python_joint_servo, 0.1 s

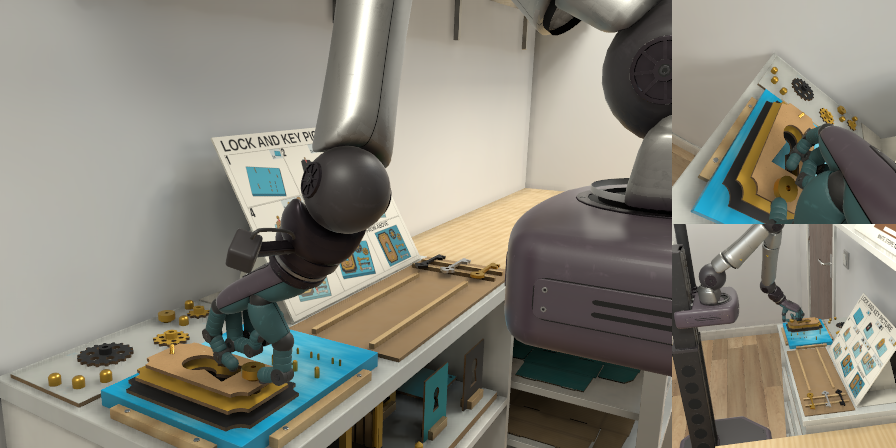R joints 6 51 31 132 42 -49 -32, 415 118 47, 0 0 -100, 100 -7 0, 19, tips 17 23 107, 17 70 108, 6 43 74, -10 41 66, -21 39 59. Torso joints 791. Base. Camera 7 582 346, 53 -82 -22, -84 -55 0
arm.servo_j([0.105, 0.895, 0.547, 2.308, 0.738, -0.848, -0.550])
arm.gripper.move(0.019)
arm.move_thumb(0.017, 0.023, 0.107)
arm.move_index(0.017, 0.070, 0.108)
arm.move_middle(0.006, 0.043, 0.074)
arm.move_ring(-0.010, 0.041, 0.066)
arm.move_little(-0.021, 0.039, 0.059)
torso.move(0.791)
base.move(0.000, 0.000, 0.000)

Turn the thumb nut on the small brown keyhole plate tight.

arm.servo_j([0.398, 0.903, 0.559, 2.286, -0.007, -0.462, -0.751])
arm.gripper.move(0.018)
arm.move_thumb(0.017, 0.024, 0.106)
arm.move_index(0.017, 0.071, 0.108)
arm.move_ring(-0.010, 0.041, 0.065)
